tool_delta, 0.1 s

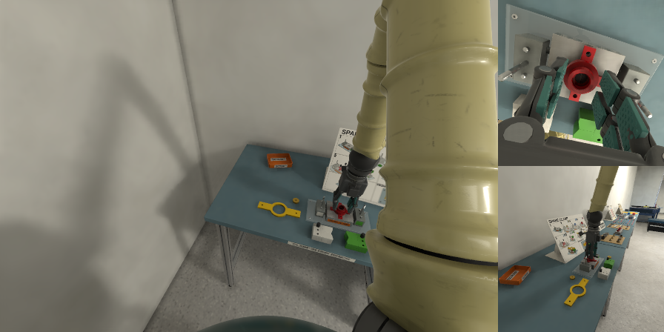R 373 615 519, 0 100 1, 95 0 -30, 44. Base. Camera 698, 0 63 78, 100 0 0

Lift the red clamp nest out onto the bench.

R501500512500500500500
